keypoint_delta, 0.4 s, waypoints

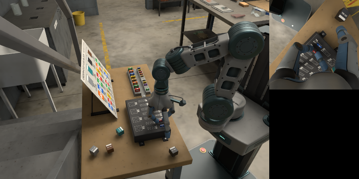R 87 676 628, 1 100 -6, -98 0 -20, 12, tips 0 -15 156, 98 0 155, 0 16 156, -98 0 156. Base. Camera 745, -3 62 79, 100 5 0

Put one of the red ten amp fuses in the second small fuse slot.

R500508500487500498511500503t500520488i500500500m500467476r500500500
